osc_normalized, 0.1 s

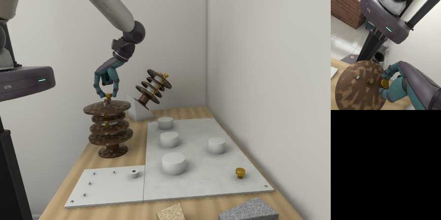R 329 206 1035, 0 0 -100, -99 -11 0, 29, tips 15 25 124, 24 69 125, 6 69 125, -10 40 66, -22 39 59. Base. Camera 771 -494 1197, -29 91 -28, 95 29 -5

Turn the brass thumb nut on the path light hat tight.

[0.000, 0.000, 0.000, 0.000, 0.000, 0.000, 0.61, 0.000, 0.000, 0.000, 0.000, -0.006, 0.000, 0.000, 0.000, 0.000, 0.000, 0.000, 0.000, 0.000, 0.000, 0.000, 0.000, 0.000, 0.000]
